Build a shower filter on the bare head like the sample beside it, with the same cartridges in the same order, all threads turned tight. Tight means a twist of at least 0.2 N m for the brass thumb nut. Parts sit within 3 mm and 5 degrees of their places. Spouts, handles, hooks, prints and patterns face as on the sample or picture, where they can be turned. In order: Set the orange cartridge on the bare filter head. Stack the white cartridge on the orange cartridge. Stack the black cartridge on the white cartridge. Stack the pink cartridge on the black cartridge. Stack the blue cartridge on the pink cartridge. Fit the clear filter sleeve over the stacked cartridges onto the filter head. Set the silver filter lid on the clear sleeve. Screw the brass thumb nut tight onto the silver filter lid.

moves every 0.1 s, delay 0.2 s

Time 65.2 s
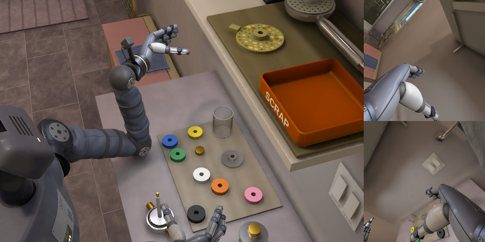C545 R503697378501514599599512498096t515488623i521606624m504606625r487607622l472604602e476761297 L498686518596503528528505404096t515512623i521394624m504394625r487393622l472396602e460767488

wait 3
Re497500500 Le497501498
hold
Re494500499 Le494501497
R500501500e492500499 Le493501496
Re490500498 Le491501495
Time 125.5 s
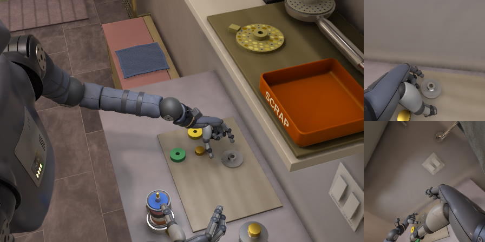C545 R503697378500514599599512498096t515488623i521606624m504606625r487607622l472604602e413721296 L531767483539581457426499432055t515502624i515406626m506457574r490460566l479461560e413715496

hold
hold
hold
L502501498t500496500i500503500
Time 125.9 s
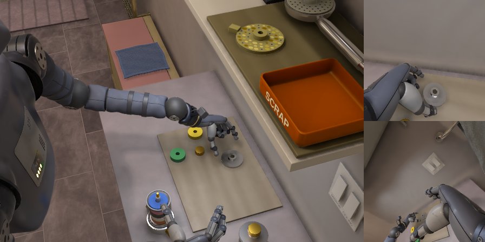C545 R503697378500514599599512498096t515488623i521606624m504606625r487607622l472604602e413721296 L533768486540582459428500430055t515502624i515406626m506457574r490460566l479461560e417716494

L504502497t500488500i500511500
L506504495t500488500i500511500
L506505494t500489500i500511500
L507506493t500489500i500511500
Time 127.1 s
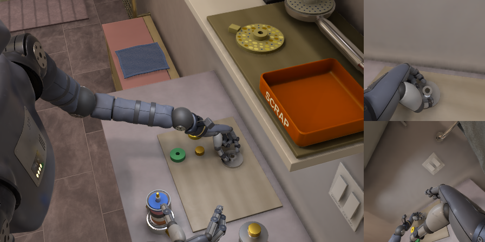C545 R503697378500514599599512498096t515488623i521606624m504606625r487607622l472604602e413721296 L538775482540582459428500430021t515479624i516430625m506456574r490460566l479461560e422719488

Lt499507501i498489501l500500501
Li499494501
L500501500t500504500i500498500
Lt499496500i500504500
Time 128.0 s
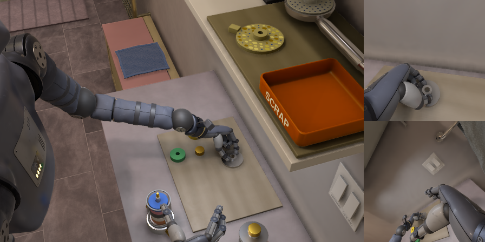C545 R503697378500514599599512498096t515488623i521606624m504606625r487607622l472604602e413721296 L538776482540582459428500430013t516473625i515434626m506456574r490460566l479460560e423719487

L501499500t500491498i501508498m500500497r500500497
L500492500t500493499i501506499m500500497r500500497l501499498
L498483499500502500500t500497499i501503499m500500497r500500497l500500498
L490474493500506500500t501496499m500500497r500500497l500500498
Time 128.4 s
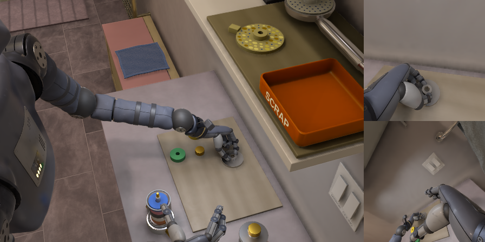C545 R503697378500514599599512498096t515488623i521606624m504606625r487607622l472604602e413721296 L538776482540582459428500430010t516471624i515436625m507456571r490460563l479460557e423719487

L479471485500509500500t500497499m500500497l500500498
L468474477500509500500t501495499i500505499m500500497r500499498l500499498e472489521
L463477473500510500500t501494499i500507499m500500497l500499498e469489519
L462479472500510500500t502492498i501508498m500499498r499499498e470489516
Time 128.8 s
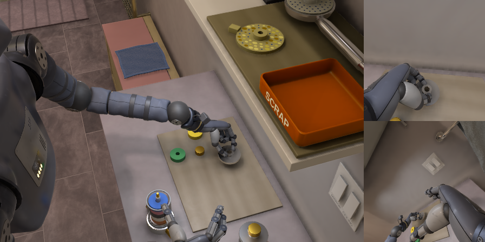C545 R503697378500514599599512498096t515488623i521606624m504606625r487607622l472604602e413721296 L533767478537582456423500436011t515472624i516435625m507456567r491460559l479460554e417716493

L462480472499510500500t502491498i502509498m500499498r499499498l500499499
L462480472499510500500t502489497i502510497l500499499
L462480472500510500500t501488497i501511497r500499499
L462480472500510500500t501487497i501512497r500498499
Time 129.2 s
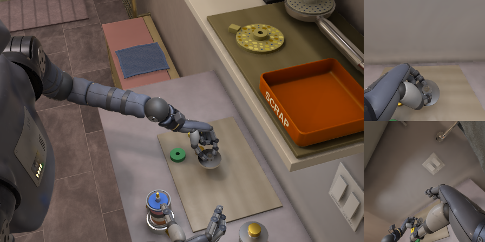C545 R503697378500514599599512498096t515488623i521606624m504606625r487607622l472604602e413721296 L516758466530582451415500448011t515471624i516436625m507455564r490459557l478459552e404711500

L462480472499510500500
L462480472499510500500t502487497i502513496
L463481472500510500500
L464481473500510500500e485483510
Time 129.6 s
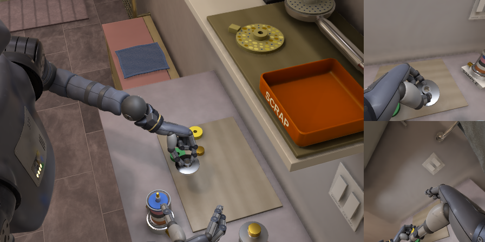C545 R503697378500514599599512498096t515488623i521606624m504606625r487607622l472604602e413721296 L499749454522582447408500461010t515470624i515435625m507455563r490457556l478458551e392705505

L467483475500509500500e487484509
L475487481499506501500
L484491488499504501500
L492496494
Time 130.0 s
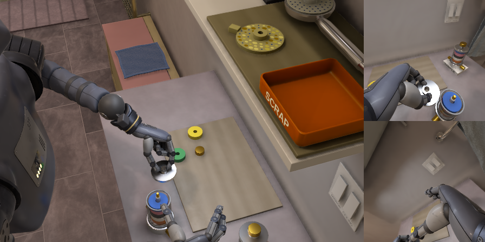C545 R503697378500514599599512498096t515488623i521606624m504606625r487607622l472604602e413721296 L482741442515582445403501475010t515471624i515436625m507455563r490457556l478458551e385699509

hold
L500500500500501500500
hold
hold
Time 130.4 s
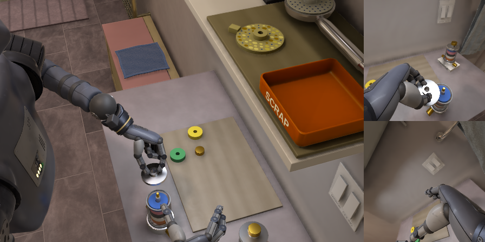C545 R503697378500514599599512498096t515488623i521606624m504606625r487607622l472604602e413721296 L478738439512582444402500478010t515471624i515436625m507455563r490457556l478458551e383697509

L502499491
L504499482
L505499475
L505500472
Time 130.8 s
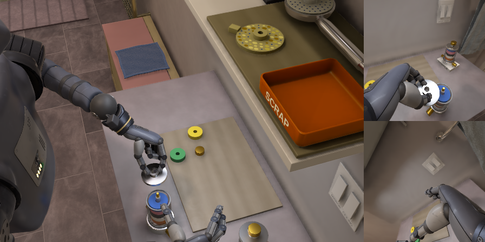C545 R503697378500514599599512498096t515488623i521606624m504606625r487607622l472604602e413721296 L478738437512582444402500479010t515471624i515436625m507455563r490457556l478458551e384699509

L504503477
L503507486
L501511494
L500513499
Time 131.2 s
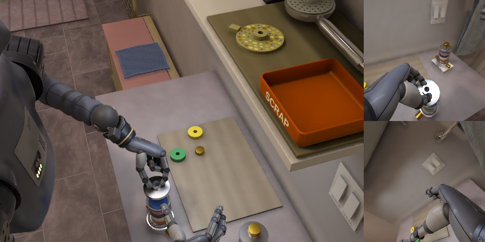C545 R503697378500514599599512498096t515488623i521606624m504606625r487607622l472604602e413721296 L480739427512582444402500479010t515471624i515436625m507455563r490457556l478458551e387710499

L499514500
L500514500
L500514500
L500513500
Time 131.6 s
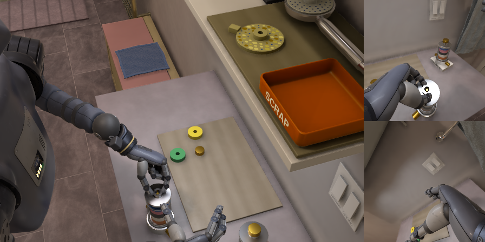C545 R503697378500514599599512498096t515488623i521606624m504606625r487607622l472604602e413721296 L480745425512582444402500479010t515471624i515436625m507455563r490457556l478458551e386712496

L499513500
L499515501
L499516500
hold
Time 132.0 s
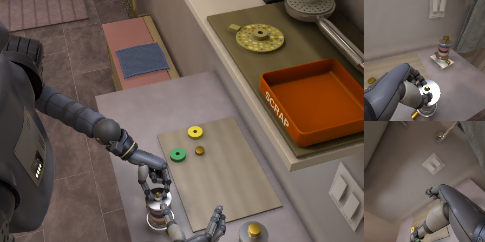C545 R503697378500514599599512498096t515488623i521606624m504606625r487607622l472604602e413721296 L480749425513581443402501479010t518471624i516436625m507455563r490457556l478458551e385712495

L499511500
L499507500
L499503500501499502500
L499500500e502500501
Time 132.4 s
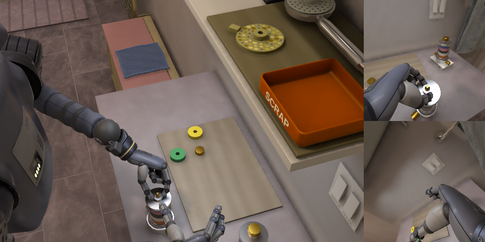C545 R503697378500514599599512498096t515488623i521606624m504606625r487607622l472604602e413721296 L480749425513581443402502479010t519471624i516436625m507455563r490457556l478458551e385712495

L499499500
hold
hold
L500501500t500490497i501509497
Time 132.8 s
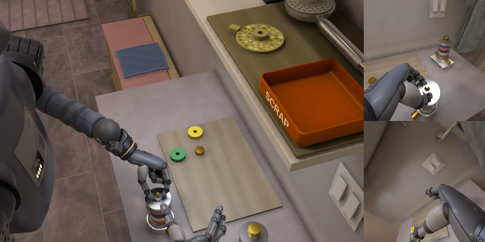C545 R503697378500514599599512498096t515488623i521606624m504606625r487607622l472604602e413721296 L480749425513582444402500479010t517471624i515436625m507455563r490457556l478458551e385712495

L500501500500499500500t500497499i500503499
Lt500501500i500499500
L500500501500501500500t500502500i500498500
L500497503t500503500i500497500
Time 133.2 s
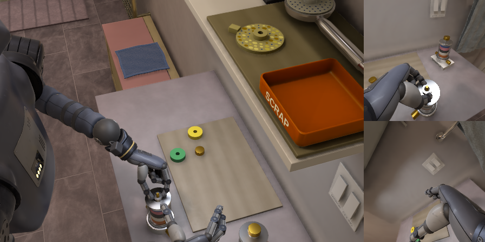C545 R503697378500514599599512498096t515488623i521606624m504606625r487607622l472604602e413721296 L480749425513582444403500478011t517471624i515435625m507455563r490457556l478458551e385712495

L499493506501500501500t500504500i500496500
L499488513504499502500t499511500i500489500m500501505r500502503l501502502
L502487520507498502500m500501506r500501503l500501502
L510497530509497502500m500500506r500502506l500502505
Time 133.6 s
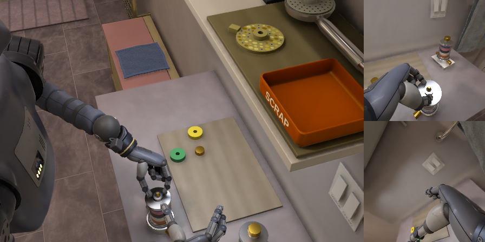C545 R503697378500514599599512498096t515488623i521606624m504606625r487607622l472604602e413721296 L480747427512583445402499478018t516476624i515431625m507455563r490457556l478458551e385711497

L518510537510497503500i500498501m499500506r500501504l500501504
L523516540510497504500i500499501m499501505r500500502
L524518541511497504500r500500502l501500502
L524518540511497503500m500500502r500500502
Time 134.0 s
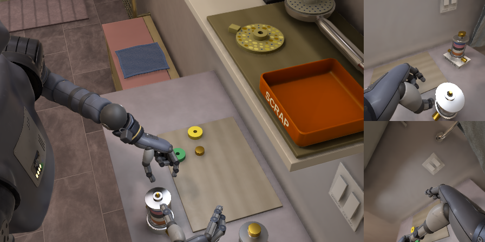C545 R503697378500514599599512498096t515488623i521606624m504606625r487607622l472604602e413721296 L485747441510590458403499474030t516484624i515422625m506456572r490459562l478461556e390707502

L523518539511497503500r500500502l500500502
L523518539511497504500r500500502l500500502
L523518540511497504500e520498504
L523518540511497503500e520499503
